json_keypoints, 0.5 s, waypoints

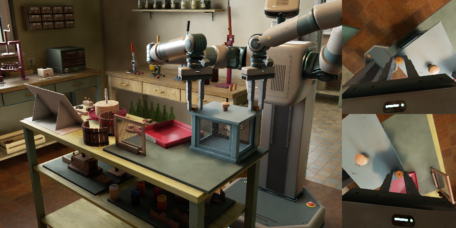R 575 -116 206, 0 0 -100, 82 -57 0, 36. L 419 78 205, 0 0 -100, 88 -48 0, 36. Base. Camera 1662 681 611, -72 -62 -31, -65 76 -1
{"right": {"points": [574.7, -116.2, 325.9, 551.7, -99.9, 206.0, 597.4, -131.9, 205.9]}, "left": {"points": [419.0, 77.4, 325.4, 444.1, 64.5, 205.5, 394.8, 91.2, 205.4]}, "base": [0.0, 0.0, 0.000]}

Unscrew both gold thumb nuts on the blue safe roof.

{"right": {"points": [575.0, -115.8, 326.0, 571.0, -87.8, 206.1, 578.8, -143.1, 205.9]}, "left": {"points": [419.0, 76.9, 325.0, 425.6, 49.6, 205.0, 413.3, 104.4, 205.0]}, "base": [0.0, 0.1, 0.001]}
